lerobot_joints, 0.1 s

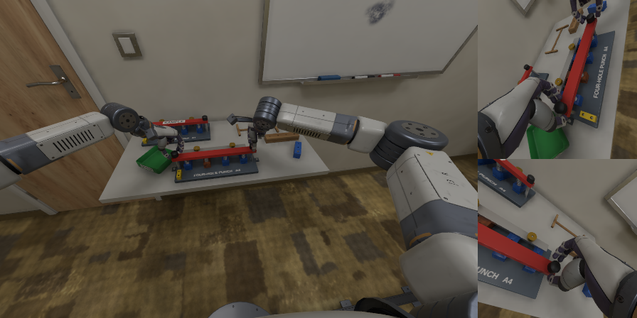R joints 87 38 -87 95 54 -74 66, 648 -155 95, 0 0 -100, 100 -8 0, 35, tips 15 22 124, 24 72 125, 7 72 125, -10 40 66, -22 39 60. L joints 91 43 -94 85 93 -50 -4, 648 161 95, 0 1 -100, -71 70 0, 35, tips 15 -22 124, 24 -72 125, 6 -72 125, -10 -40 66, -21 -39 59. Torso joints 558. Base. Head -9 44. Camera 131 -13 519, 71 -12 -69, -16 -99 0
{"right_j1.pos": 86.6, "right_j2.pos": 38.0, "right_j3.pos": -87.3, "right_j4.pos": 94.8, "right_j5.pos": 54.0, "right_j6.pos": -73.7, "right_j7.pos": 66.1, "right_grip.pos": 37, "right_thumb_x.pos": 15.3, "right_thumb_y.pos": 21.8, "right_thumb_z.pos": 124.4, "right_index_x.pos": 23.6, "right_index_y.pos": 71.9, "right_index_z.pos": 125.5, "right_middle_x.pos": 6.5, "right_middle_y.pos": 71.9, "right_middle_z.pos": 124.9, "right_ring_x.pos": -10.1, "right_ring_y.pos": 40.3, "right_ring_z.pos": 66.0, "right_little_x.pos": -21.6, "right_little_y.pos": 38.8, "right_little_z.pos": 59.8, "left_j1.pos": 91.2, "left_j2.pos": 43.0, "left_j3.pos": -93.8, "left_j4.pos": 84.9, "left_j5.pos": 93.0, "left_j6.pos": -50.4, "left_j7.pos": -3.5, "left_grip.pos": 36, "left_thumb_x.pos": 15.4, "left_thumb_y.pos": -22.0, "left_thumb_z.pos": 124.5, "left_index_x.pos": 24.3, "left_index_y.pos": -71.9, "left_index_z.pos": 125.5, "left_middle_x.pos": 6.1, "left_middle_y.pos": -71.6, "left_middle_z.pos": 125.4, "left_ring_x.pos": -9.7, "left_ring_y.pos": -39.8, "left_ring_z.pos": 65.7, "left_little_x.pos": -21.5, "left_little_y.pos": -39.1, "left_little_z.pos": 59.2, "t1.pos": 558.4, "forward.pos": 0.0, "left.pos": 0.0, "turn_left.pos": 0.0, "pan.pos": -9.2, "tilt.pos": 43.6}

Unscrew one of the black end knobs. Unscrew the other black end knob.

{"right_j1.pos": 87.7, "right_j2.pos": 31.9, "right_j3.pos": -88.7, "right_j4.pos": 91.4, "right_j5.pos": 51.1, "right_j6.pos": -87.4, "right_j7.pos": 85.9, "right_grip.pos": 37, "right_thumb_x.pos": 15.1, "right_thumb_y.pos": 21.9, "right_thumb_z.pos": 124.4, "right_index_x.pos": 23.5, "right_index_y.pos": 72.3, "right_index_z.pos": 125.5, "right_middle_x.pos": 6.5, "right_middle_y.pos": 71.9, "right_middle_z.pos": 124.9, "right_ring_x.pos": -10.1, "right_ring_y.pos": 40.3, "right_ring_z.pos": 66.1, "right_little_x.pos": -21.4, "right_little_y.pos": 38.8, "right_little_z.pos": 59.8, "left_j1.pos": 84.8, "left_j2.pos": 39.3, "left_j3.pos": -82.9, "left_j4.pos": 73.9, "left_j5.pos": 105.9, "left_j6.pos": -61.7, "left_j7.pos": -36.7, "left_grip.pos": 36, "left_thumb_x.pos": 15.4, "left_thumb_y.pos": -22.1, "left_thumb_z.pos": 124.5, "left_index_x.pos": 24.4, "left_index_y.pos": -71.6, "left_index_z.pos": 125.6, "left_middle_x.pos": 6.1, "left_middle_y.pos": -71.7, "left_middle_z.pos": 125.4, "left_ring_x.pos": -9.7, "left_ring_y.pos": -39.8, "left_ring_z.pos": 65.8, "left_little_x.pos": -21.3, "left_little_y.pos": -39.1, "left_little_z.pos": 59.2, "t1.pos": 556.2, "forward.pos": 0.0, "left.pos": -0.1, "turn_left.pos": 0.0, "pan.pos": -9.2, "tilt.pos": 43.6}
